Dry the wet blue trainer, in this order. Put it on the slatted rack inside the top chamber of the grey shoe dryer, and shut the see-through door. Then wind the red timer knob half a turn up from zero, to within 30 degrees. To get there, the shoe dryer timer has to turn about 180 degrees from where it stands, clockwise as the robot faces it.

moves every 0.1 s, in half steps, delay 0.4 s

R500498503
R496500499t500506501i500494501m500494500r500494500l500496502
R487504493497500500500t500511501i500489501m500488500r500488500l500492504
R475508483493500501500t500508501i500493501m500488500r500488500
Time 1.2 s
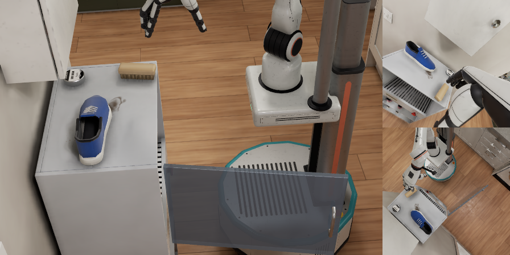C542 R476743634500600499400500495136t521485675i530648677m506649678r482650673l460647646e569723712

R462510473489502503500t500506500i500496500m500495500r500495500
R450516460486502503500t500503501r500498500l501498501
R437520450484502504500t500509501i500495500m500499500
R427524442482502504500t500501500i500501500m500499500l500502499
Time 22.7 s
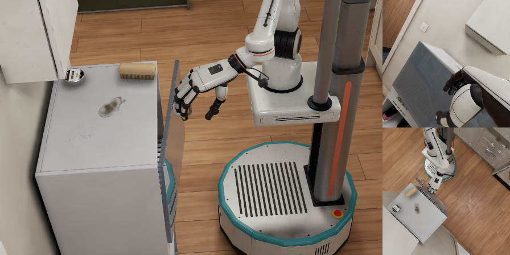C542 R487807610466594492410465473062t522525676i530608678m506608678r482609673l461612655e572724719

R487500507500502503500
R491500503
hold
R497498503
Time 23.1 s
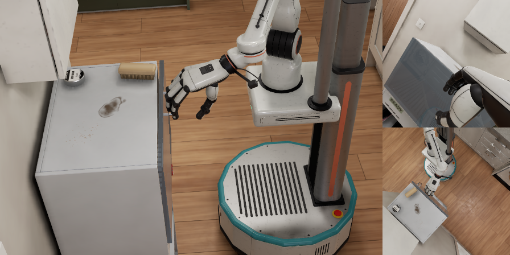C542 R481808611465594494410465475062t522525676i530608678m506608678r482609673l461612655e571723717

hold
Rm500501500
Rm500502501r500501500
R504504501499500499500
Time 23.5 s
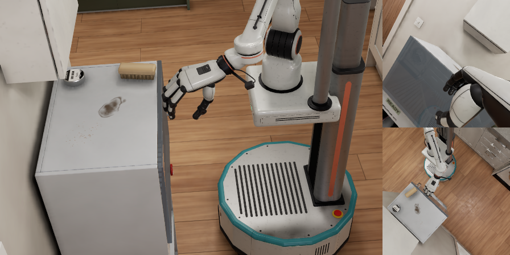C542 R479808611464593494410464475062t522525676i530608678m506607677r482608673l461612655e571723716

R511512500499498493500
R520524497495496486500
R531538495492494480500
R540550489488490476500m500499499
R541560482482486470500
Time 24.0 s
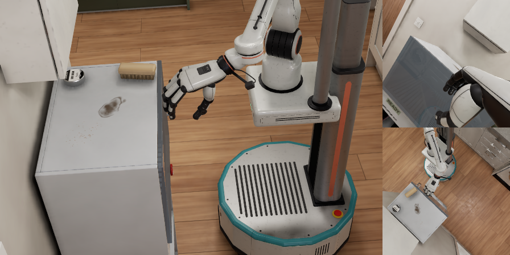C542 R480809611466594494410466475063t522525676i530608678m506609678r482609673l461612655e571723716

R537564478479484470500
R533566474475482471500
R524562474474480476500
R516562476472480480500
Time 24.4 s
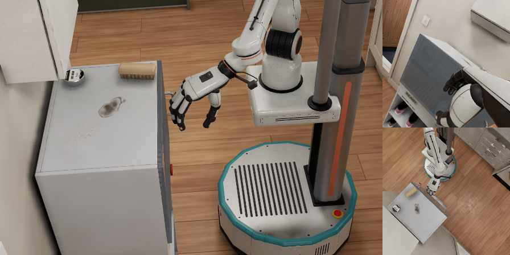C542 R489820607484597484407480470062t522525676i530608678m506608678r482609673l461612655e571723717

R510562482472482483500
R512564486473482481500
R511566489476484481500
R511570492478488483500
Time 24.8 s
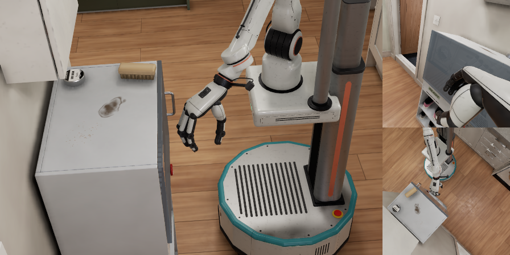C542 R496835600506594466409491459062t522525676i530608678m506608677r482609673l461612655e569723712

R506570492476494487500
R500570489479500490500
R495564486483506494500
R493558484484512498500
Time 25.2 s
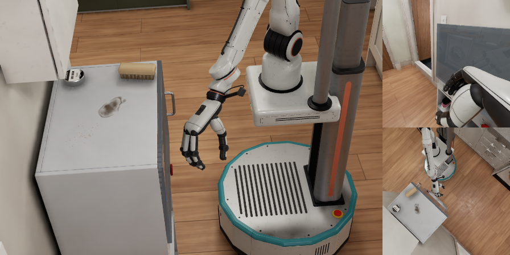C542 R500850595524584452414495449062t522525676i530608678m506608677r482609673l461612655e558725700

R492552486487518501500
R489548489491524506500
R489544491494526508500
R490540496496526510500
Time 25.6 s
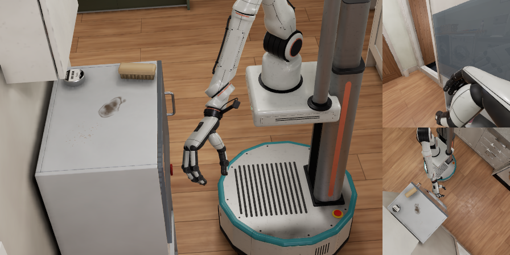C542 R499863591526576440413493452062t522525676i530608678m506608677r482609673l461612655e544731686

R490538501496528510500
R491536508496530513500
R493534513496530515500
R493532518497530517500
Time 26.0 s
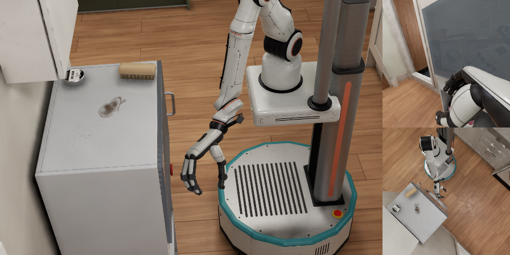C542 R495873589511573433406486469062t522525676i530608678m506608677r482609673l461612655e539737674

R493528524497532520500
R493524527497532523500
R494522528495532524500
R494520531495532527500
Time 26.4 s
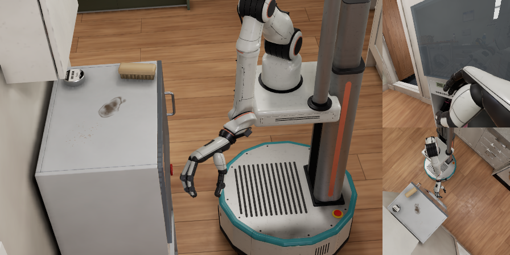C542 R492881591489571431403476491062t522525676i530608678m506608677r482609673l461612655e540745660

R497520534497532528500
R497520537495534530500
R495518538494536528500
R494520540494538528500
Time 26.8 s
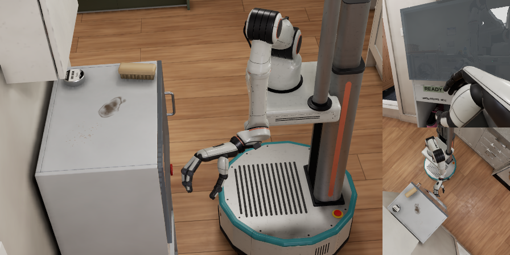C542 R489885598460565435410459514062t522525676i530608678m506608677r482609673l461612655e545757645

R492522544492538530500
R491524548492540530500
R488526551491542528500
R484526552491544528500
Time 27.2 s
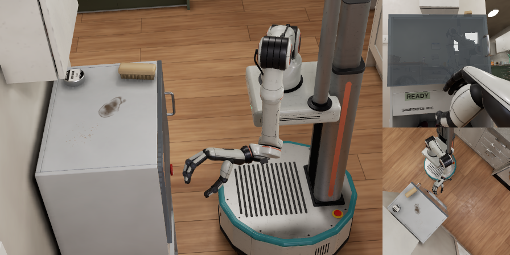C542 R486888607432552448427443537062t522525676i530608678m506608677r482609673l461612655e553774633

R479526553491542528500
R475524555493542527500
R471522550495538524500
R472520541495530521500
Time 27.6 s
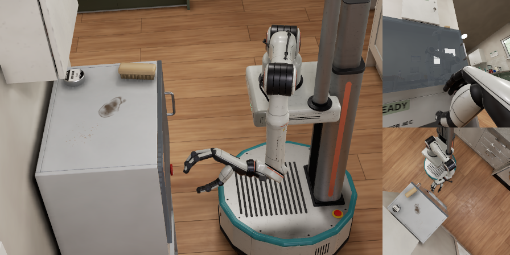C542 R482892619410533471456432559062t522525676i530608678m506608677r482609673l461612655e555794625

R478516532497522517500
R483510522500514511500
R488504514500508506500
hold
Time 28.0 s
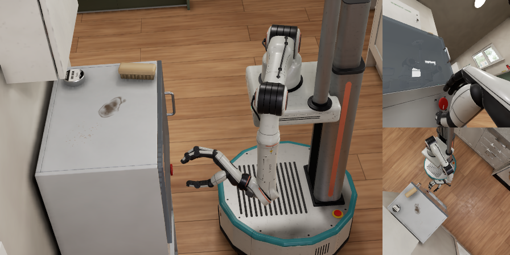C542 R476896631401515497488430570062t522525676i530608678m506608677r482609673l461612655e547811625

hold
hold
hold
hold
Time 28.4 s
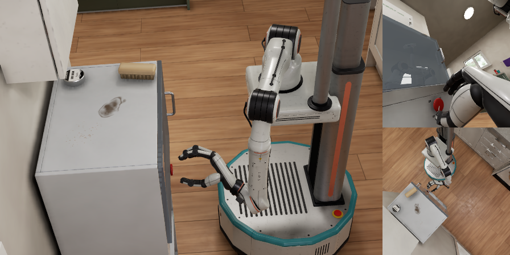C542 R474897635401509505497429571062t522525676i530608678m506608677r482609673l461612655e543817626

R499498499
hold
R499500501
R500500503
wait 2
